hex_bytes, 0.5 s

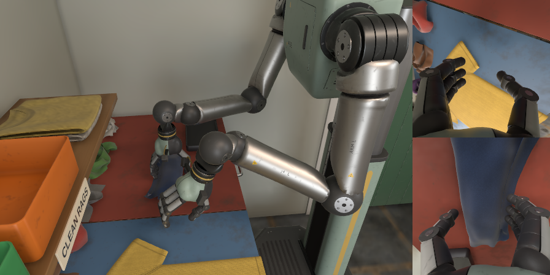R -141 683 846, 0 100 0, -100 0 -4, 91, tips 0 -54 145, 23 54 147, 0 55 147, -23 55 147. L -86 608 564, -42 91 -2, 85 40 33, 59, tips 0 39 145, 23 -37 147, 0 -37 146, -23 -38 147. Base. Camera 1511, -1 54 84, 100 3 0

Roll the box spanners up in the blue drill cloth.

8007FC8628008008004808007CE7F98007F77FF8007F57FF8007F47FF800800800800800800872800800800800800800800800800800800800800800800
